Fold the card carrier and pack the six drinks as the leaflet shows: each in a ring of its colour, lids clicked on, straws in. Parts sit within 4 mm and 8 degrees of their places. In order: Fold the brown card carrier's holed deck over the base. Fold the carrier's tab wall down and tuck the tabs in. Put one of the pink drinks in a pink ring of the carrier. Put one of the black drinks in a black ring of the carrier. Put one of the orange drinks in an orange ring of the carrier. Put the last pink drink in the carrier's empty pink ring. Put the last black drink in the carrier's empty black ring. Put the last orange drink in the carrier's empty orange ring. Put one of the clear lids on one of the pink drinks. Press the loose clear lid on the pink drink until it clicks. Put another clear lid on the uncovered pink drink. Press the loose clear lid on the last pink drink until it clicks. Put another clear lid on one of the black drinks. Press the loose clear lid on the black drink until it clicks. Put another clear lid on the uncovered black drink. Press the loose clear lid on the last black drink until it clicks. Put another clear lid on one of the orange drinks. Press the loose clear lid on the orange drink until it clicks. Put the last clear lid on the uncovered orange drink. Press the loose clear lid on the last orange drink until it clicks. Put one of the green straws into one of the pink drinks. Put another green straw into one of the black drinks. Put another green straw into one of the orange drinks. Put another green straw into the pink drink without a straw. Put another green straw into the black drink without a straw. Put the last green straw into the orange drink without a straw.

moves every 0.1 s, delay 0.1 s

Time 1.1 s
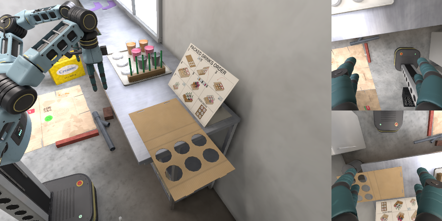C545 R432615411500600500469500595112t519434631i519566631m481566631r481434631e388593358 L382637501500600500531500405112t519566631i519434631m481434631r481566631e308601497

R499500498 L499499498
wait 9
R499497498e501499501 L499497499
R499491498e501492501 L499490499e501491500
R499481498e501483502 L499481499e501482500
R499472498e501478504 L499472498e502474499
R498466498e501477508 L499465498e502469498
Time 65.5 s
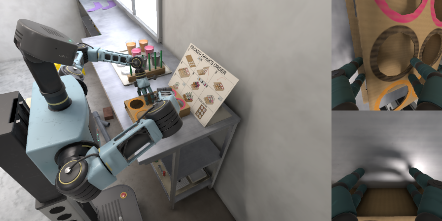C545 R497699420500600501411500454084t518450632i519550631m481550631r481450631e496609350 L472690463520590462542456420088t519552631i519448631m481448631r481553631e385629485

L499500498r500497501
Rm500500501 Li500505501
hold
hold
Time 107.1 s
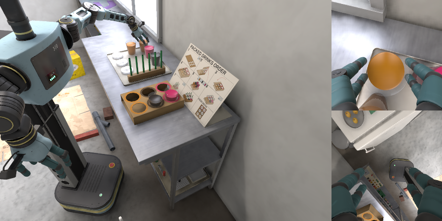C545 R415628320500600500400500505084t518450632i519550631m481550631r481450631e348607305 L455679628538587533566500425070t518541631i519455631m481454631r481545631e386604557

Lt500501500i500499500m500504500r500495500
L499500500500501500500m500504500r500495500
Lm500504500r500495500
Li500501500m500499500r500495500
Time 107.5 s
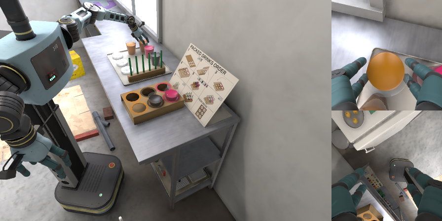C545 R415628320500600500400500505084t518450632i519550631m481550631r481450631e348607305 L455679628538587533565500424072t518542631i519454631m481457631r481540631e386604557

Lt500498500i500502500m500501500r500499500
Lt500495500i500508500m500507500r500493499
Lt500491500i500513500m500513499r500488499
Li500513500m500513499r500487499
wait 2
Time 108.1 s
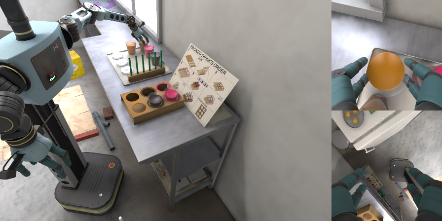C545 R415628320500600500400500505084t518450632i519550631m481550631r481450631e348607305 L455680628538587532565500424067t518540631i519456631m481458631r481538631e386604557

L499489499
L499477498
L499458496
L499442492
Re500500501 L499431487500501499500e473493500
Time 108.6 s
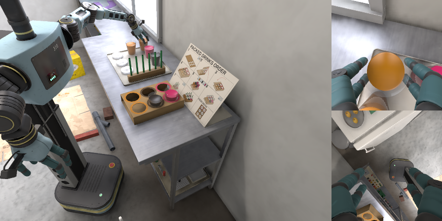C545 R415628320500600500400500505084t518450632i519550631m481550631r481450631e348607305 L455672628538587532565500424067t518540631i519457631m481458631r481538631e381602558

L499427480500502500500
L500429471500503500500
L501434461500503500500
L503442450501504500500
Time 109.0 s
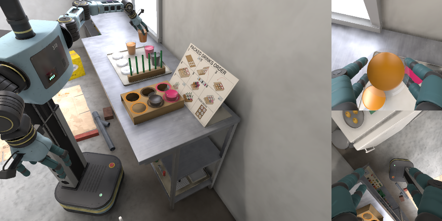C545 R415628320500600500400500505084t518450632i519550631m481550631r481450631e348607305 L456651621538587531563500423067t518540631i519457631m481458631r481538631e373600557

L504451441500504499500e474497496
L504463433500505500500
L504472428500506500500
L505482425499506500500
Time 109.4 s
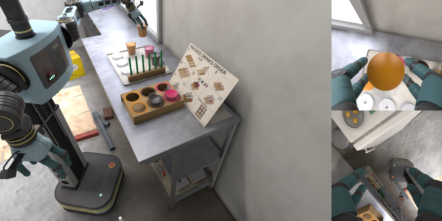C545 R415628320500600500400500505084t518450632i519550631m481550631r481450631e348607305 L457636604540586531560500420067t518540631i519457631m481458631r481538631e365598556

L505490423499507500500e485498496
Re498498500 L505496422499507500500e491501497
L505498421499507500500e496502499
L505499422499507500500
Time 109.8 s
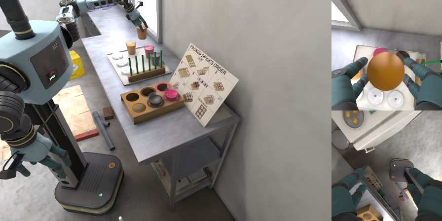C545 R415628320500600500400500505084t518450632i519550631m481550631r481450631e348606305 L459633580542586528555501416067t518540631i519457631m481458631r481538631e361598555

L505500421499507500500
L506500421499507500500
L505500421498507500500e518500504
L505500421498507500500e525502505
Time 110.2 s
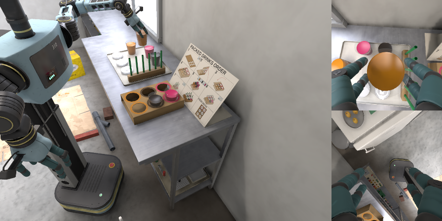C545 R415628320500600500400500505084t518450632i519550631m481550631r481450631e348605305 L461633556544586526549501413067t518540631i519457631m481458631r481538631e363597556

L505500422499506500500e533503506
L505500422499506500500
L505500422499507501500
L504500422499507501500
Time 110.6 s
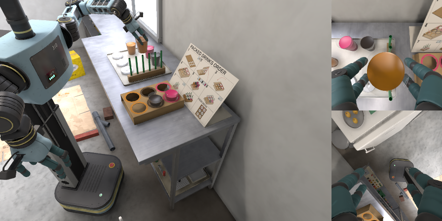C545 R415628320500600500400500505084t518450632i519550631m481550631r481450631e348606305 L463633532546586523543501410067t518540631i519457631m481458631r481538631e375598557

L503500422499507501500
L502499422499507500500
L501499422499507500500
L499499423499507500500
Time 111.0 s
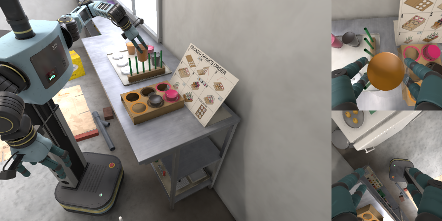C545 R415628320500600500400500505084t518450632i519550631m481550631r481450631e348606305 L465633508546587519537501407067t518540631i519457631m481458631r481538631e395599556

L498499423499506500500
Re501500500 L497499423499506500500e576503461
L496499423499506499500e573502453
L495499424500506500500e567497445
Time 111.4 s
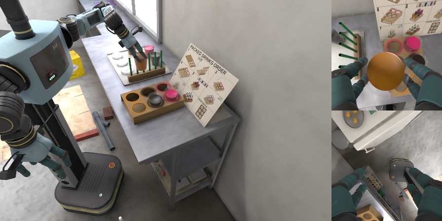C545 R415628320500600500400500505084t518450632i519550631m481550631r481450631e348606305 L465633484547587516531500405067t518540631i519457631m481458631r481538631e420600545

L494499424500507500500e560489441
L494502424500507500500e551477440
L494508427499507499500e541473438
L494525439e531484445
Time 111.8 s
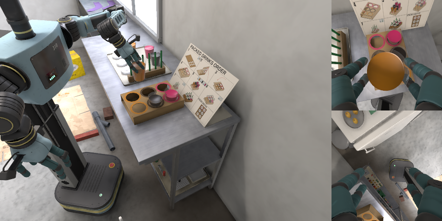C545 R415628320500600500400500505084t518450632i519550631m481550631r481450631e348606305 L464634459548587513524501403067t518540631i519457631m481458631r481538631e437595526

L495542453499504500500e522500457
L496557472
L498562486499502500500
L498555496
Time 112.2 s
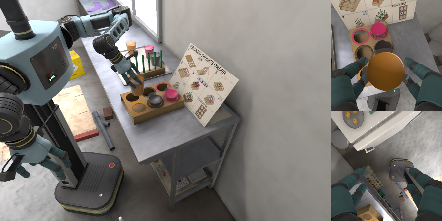C545 R415628319500600501400500505084t518450632i519550631m481550631r481450631e348607305 L463647444549587511521501402067t518540631i519457631m481458631r481538631e443597514

L498543500
L498526502
L498513502
hold
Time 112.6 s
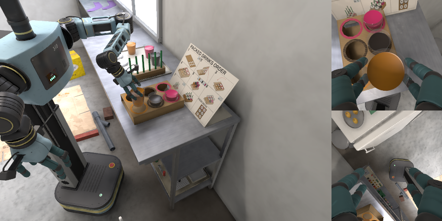C545 R415628320500600501400500505084t518450632i519550631m481550631r481450631e348607305 L463660444549587510520500402067t518540631i519457631m481458631r481538631e444602514

hold
hold
hold
hold
hold
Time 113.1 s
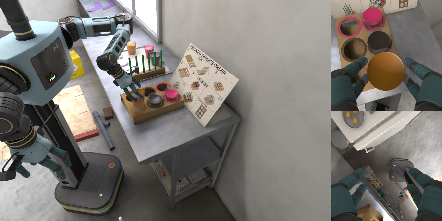C545 R415628320500600501400500505084t518450632i519550631m481550631r481450631e348607305 L463661444549587510520500402067t518540631i519457631m481458631r481538631e444603514

L499499502
L499499503
hold
hold
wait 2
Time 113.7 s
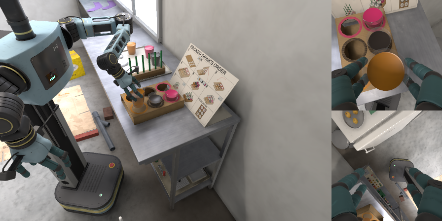C545 R415628320500600501400500505084t518450632i519550631m481550631r481450631e348607305 L463661444549587510520500402067t518540631i519457631m481458631r481538631e444603514

L498506500
L498514498
L498525498
L498533499
L498537500
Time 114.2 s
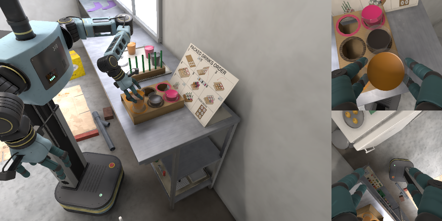C545 R415628320500600501400500505084t518450632i519550631m481550631r481450631e348607305 L462666444549587510520500402067t518540631i519457631m481458631r481538631e444606513

L498536501
L498530501
L498522502
L499513501
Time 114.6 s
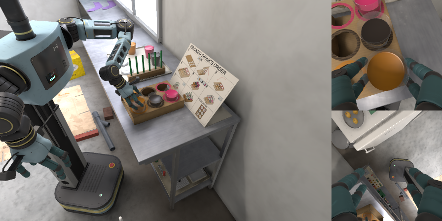C545 R415628320500600501400500505084t518450632i519550631m481550631r481450631e348607305 L462677443549587510520500402067t518540631i519457631m481458631r481538631e444611512

hold
hold
hold
hold
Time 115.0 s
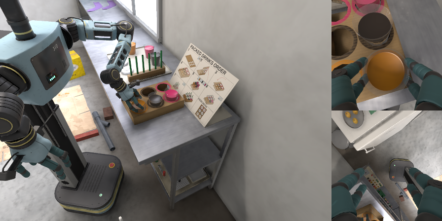C545 R415628320500600501400500505084t518450632i519550631m481550631r481450631e348607305 L462680443549587510520500402067t518540631i519457631m481458631r481538631e444612511

Lt500494500i500508500m500509500r500491499
L499499501500499500500t500498500i500503500m500503500r500497500
Lt500501500i500499500m500499500r500501500
Lt500503500i500497500m500497500r500503500
L498499501500499500500t500505500i500495500m500495500r500505500
L498498501t500515500i500485500m500485500r500518500
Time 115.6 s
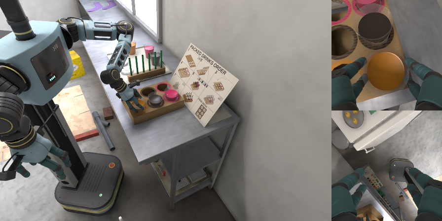C545 R415628320500600501400500505084t518450632i519550631m481550631r481450631e348607305 L462680443549587510521500402073t518543631i519454631m481455631r481541631e444612511

L499489501t500513500i500488500m500489500r500515500
L499477502t500508500i500494500
L500459503
L499445506i500502500
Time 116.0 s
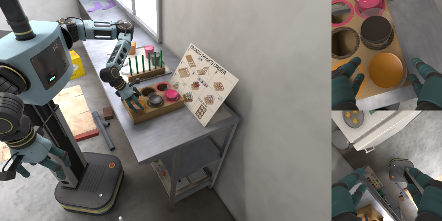C545 R415628320500600501400500505084t518450632i519550631m481550631r481450631e348607305 L462674443549587510521500402095t518555631i519444631m481445631r481555631e444609512

L500437517500499501500e494467521
L500437530
L501448547500499502500
L501462561500499503500
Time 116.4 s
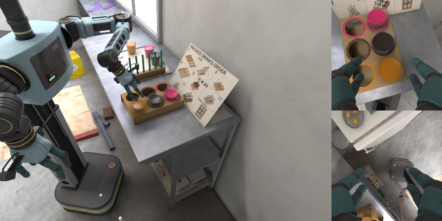C545 R415628319500600501400500505084t518450632i519550631m481550631r481450631e348606305 L463655451548587510522500402094t518555631i519445631m481445631r481555631e440600521

L501478571499499504500
L501489577499499504500
L501496579499499504500
L501498579500499503500
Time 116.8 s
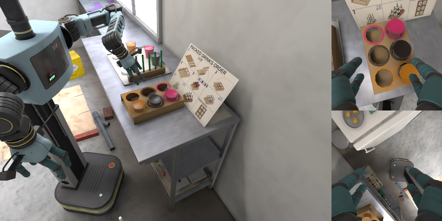C545 R415628320500600501400500505084t518450632i519550631m481550631r481450631e348606305 L464650473544589509522499403094t518555631i519445631m481445631r481555631e423599543

L501499579500498503500
L501500578500498504500
L501500579500498504500
L501500579500499504500
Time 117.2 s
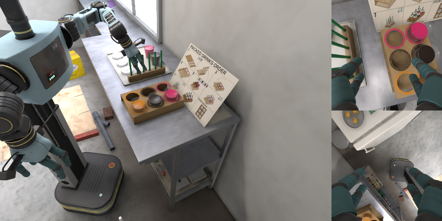C545 R415628320500600501400500505084t518450632i519550631m481550631r481450631e348606305 L464650498540591509524499403094t518555631i519445631m481445631r481555631e398600555

L501499579500499503500
Re499500500 L501499579500499503500e448506505
L501499579500499503500e457506501
L501499578499499504500e466505500
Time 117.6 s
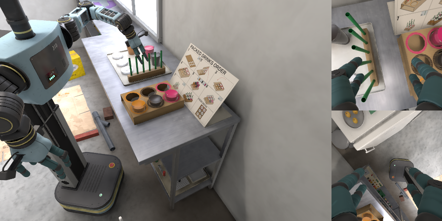C545 R415628320500600501400500505084t518450632i519550631m481550631r481450631e348606305 L465649522537593509525500403094t518555631i519445631m481445631r481555631e380602558

L501500578499499504500e474503499
L502500578499498504500e483503499
L502499578500498503500e490503499
L501499578500499503500e497501500
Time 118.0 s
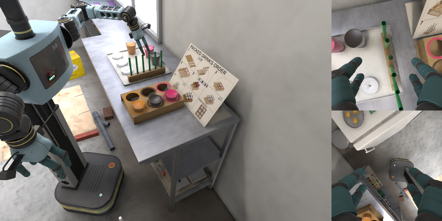C545 R415628320500600501400500505084t518450632i519550631m481550631r481450631e348606305 L466650547532594507526499403094t518555631i519445631m481445631r481555631e374603557

L501499578500499503500e503500500
L501499578500499504500e510499501
L502499577500499504500e517498501
L502500577500499504500e524497501
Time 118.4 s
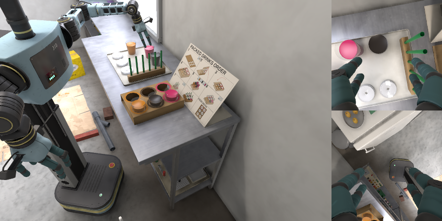C545 R415628320500600501400500505084t518450632i519550631m481550631r481450631e348606305 L467650571528596507527499404094t518555631i519445631m481445631r481555631e375603558

L503504576500499503500e530497500
L502510573501499503500
L502524563501499503500
L501537549
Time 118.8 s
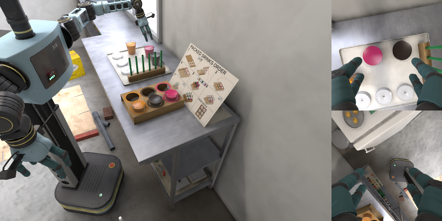C545 R415628320500600500400500505084t518450632i519550631m481550631r481450631e348606305 L467653594525597505528498404094t518555631i519445631m481445631r481555631e385602557

L501541531
L500536517502499501500
L500523507
L499512502
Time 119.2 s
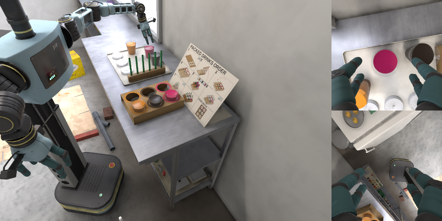C545 R415628320500600500400500505084t518450632i519550631m481550631r481450631e348606305 L468664603523597506528499404094t518555631i519445631m481445631r481555631e392602557

hold
hold
hold
hold
hold
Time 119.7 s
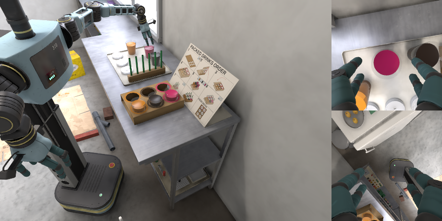C545 R415628320500600500400500505084t518450632i519550631m481550631r481450631e348606305 L468666603523597507529500404094t518555631i519445631m481445631r481555631e392602557

L499499499
L499499497
hold
hold
hold
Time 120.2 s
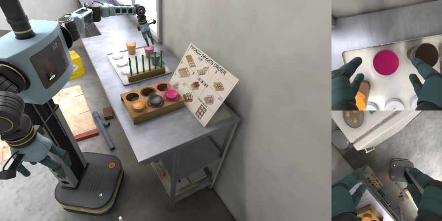C545 R415628320500600500400500505084t518450632i519550631m481550631r481450631e348606305 L468666602523597507529500404094t518555631i519445631m481445631r481555631e392602557

hold
L500506500t500496500i500504500m500505500r500496500
L500514502
L500525502t500496500i500504500r500496500
L500531501t500496500i500504500m500505500r500496500
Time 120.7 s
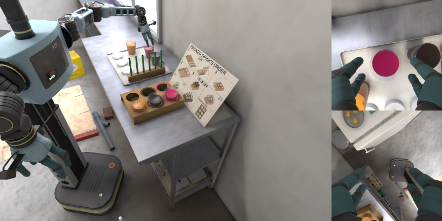C545 R415628320500600500400500505084t518450632i519550631m481550631r481450631e348606305 L468669603523597507528500404087t518551631i519448631m481449631r481552631e394602556

L499531500t500496500i500504500m500505500r500496500
L498526500t500496500i500504500m500505500r500496500
L498516500500500499500t500496500i500504500m500505500r500496500
L498508500500501499500t500496500i500505500m500505500r500496500
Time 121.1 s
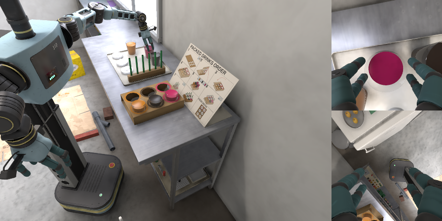C545 R415628320500600500400500505084t518450632i519550631m481550631r481450631e348606305 L468678603523597507529500404078t518547631i519453631m481454631r481548631e396603556

Lt500496500m500505500r500496500
Lt500495500i500505500m500505500r500496500
L499500499500501500500t500495500i500505500m500505500r500496500
Lt500495500i500505500m500499500r500495500
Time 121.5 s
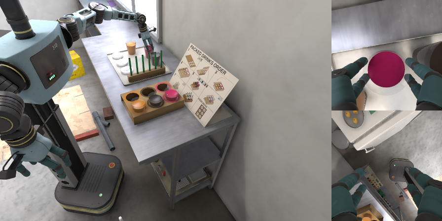C545 R415628320500600500400500505084t518450632i519550631m481550631r481450631e348606305 L468679603523597507528500404068t518542631i519457631m481458631r481544631e396603556

L499499499500501500500t500501500i500500499m500499500
Lt500501500r500495500
L499499500r500495500
Li500500501
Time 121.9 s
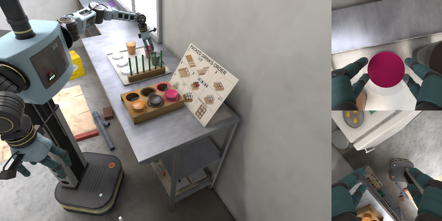C545 R415628320500600500400500505084t518450632i519550631m481550631r481450631e348606305 L468679603523597506527500404069t518542631i519457630m481457631r481540631e397603556

Lt500497500i500506501m500505500r500496500
Lt500493500i500512500m500511500r500491499
Lt500492499i500515499m500514499r500488498
L499496499i500513499m500512499r500487499
L499486499
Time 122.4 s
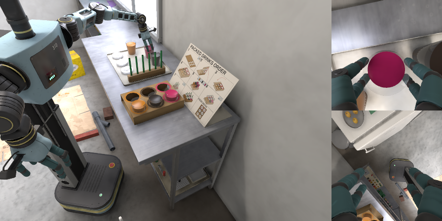C545 R415628320500600500400500505084t518450632i519550631m481550631r481450631e348606305 L468679603523597506527500404064t518539631i519459631m481459631r481539631e397603556

L499473499
L499456496
L500443493500501500500
L501433487500502500500
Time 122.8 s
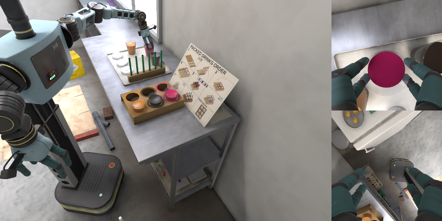C545 R415628320500600500400500505084t518450632i519550631m481550631r481450631e348606305 L468671602523597506526500404064t519540631i519459631m481459631r481539631e393602556

L503430480500503500500
L506432471500505500500
L508437462500506500500
L510445453500508500500
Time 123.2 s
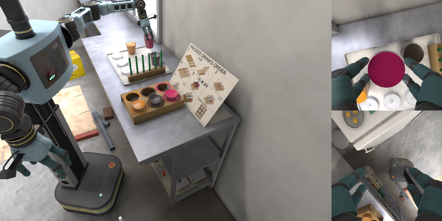C545 R415628320500600500400500505084t518450632i519550631m481550631r481450631e348606305 L470650596524597505523500403064t519540631i519459631m481459631r481539631e389600557

L512453445500509500500
L513463438500511500500
L514472433500512500500
L515482430500512500500
